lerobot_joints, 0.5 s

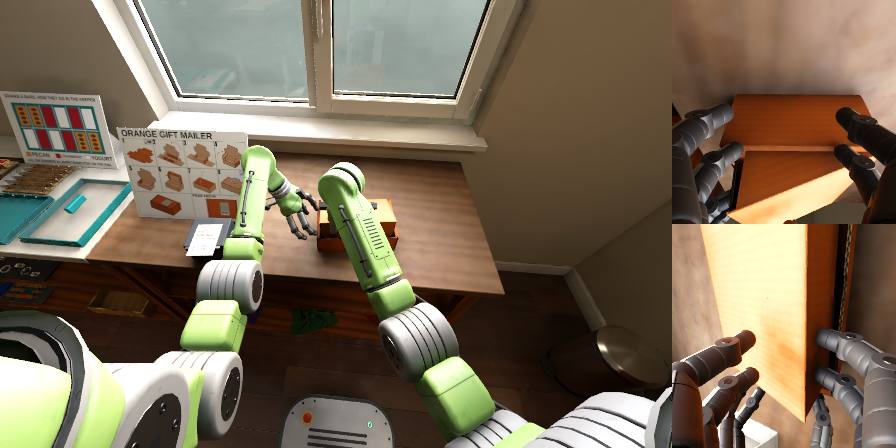R joints -29 2 69 43 25 -110 -123, 597 41 128, 43 4 -90, -90 -8 -43, 49, tips 18 -31 147, 18 34 147, -18 35 147, -18 -31 147. L joints 5 18 50 37 73 -129 -127, 612 136 80, 4 -43 -90, 100 9 0, 84, tips 18 50 146, 18 -50 147, -18 -44 147, -18 54 147. Torso joints 727. Base. Head 5 51. Camera 103 8 709, 63 6 -78, 9 -100 0
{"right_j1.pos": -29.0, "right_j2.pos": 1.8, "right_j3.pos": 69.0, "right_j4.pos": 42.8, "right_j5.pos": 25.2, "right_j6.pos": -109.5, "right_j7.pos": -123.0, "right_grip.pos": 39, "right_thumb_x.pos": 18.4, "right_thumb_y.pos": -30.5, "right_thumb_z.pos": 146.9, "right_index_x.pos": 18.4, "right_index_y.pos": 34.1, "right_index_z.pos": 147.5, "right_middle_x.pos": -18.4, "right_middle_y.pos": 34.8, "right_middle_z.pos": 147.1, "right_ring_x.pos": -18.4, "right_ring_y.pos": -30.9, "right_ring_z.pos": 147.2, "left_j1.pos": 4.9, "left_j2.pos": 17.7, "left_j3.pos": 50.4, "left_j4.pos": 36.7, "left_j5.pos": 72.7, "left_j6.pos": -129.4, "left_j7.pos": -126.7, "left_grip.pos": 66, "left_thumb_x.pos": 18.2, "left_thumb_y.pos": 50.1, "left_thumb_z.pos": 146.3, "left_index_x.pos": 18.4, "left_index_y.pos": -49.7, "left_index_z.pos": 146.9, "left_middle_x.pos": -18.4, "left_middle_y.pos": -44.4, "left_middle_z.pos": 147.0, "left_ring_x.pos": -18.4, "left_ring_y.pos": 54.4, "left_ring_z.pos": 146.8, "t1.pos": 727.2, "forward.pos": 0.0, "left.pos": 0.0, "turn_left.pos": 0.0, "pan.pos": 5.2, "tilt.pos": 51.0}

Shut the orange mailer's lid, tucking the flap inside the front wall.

{"right_j1.pos": -27.7, "right_j2.pos": 6.1, "right_j3.pos": 67.7, "right_j4.pos": 36.7, "right_j5.pos": 31.1, "right_j6.pos": -113.9, "right_j7.pos": -122.9, "right_grip.pos": 32, "right_thumb_x.pos": 18.4, "right_thumb_y.pos": -30.6, "right_thumb_z.pos": 147.1, "right_index_x.pos": 18.4, "right_index_y.pos": 25.3, "right_index_z.pos": 146.3, "right_middle_x.pos": -18.4, "right_middle_y.pos": 23.9, "right_middle_z.pos": 146.0, "right_ring_x.pos": -18.4, "right_ring_y.pos": -31.2, "right_ring_z.pos": 147.1, "left_j1.pos": 4.3, "left_j2.pos": 17.5, "left_j3.pos": 49.0, "left_j4.pos": 37.2, "left_j5.pos": 70.6, "left_j6.pos": -128.2, "left_j7.pos": -127.3, "left_grip.pos": 67, "left_thumb_x.pos": 18.2, "left_thumb_y.pos": 50.4, "left_thumb_z.pos": 146.3, "left_index_x.pos": 18.4, "left_index_y.pos": -50.0, "left_index_z.pos": 146.9, "left_middle_x.pos": -18.4, "left_middle_y.pos": -48.6, "left_middle_z.pos": 147.6, "left_ring_x.pos": -18.4, "left_ring_y.pos": 46.5, "left_ring_z.pos": 147.0, "t1.pos": 726.4, "forward.pos": 0.1, "left.pos": 0.0, "turn_left.pos": 0.0, "pan.pos": 5.0, "tilt.pos": 51.0}
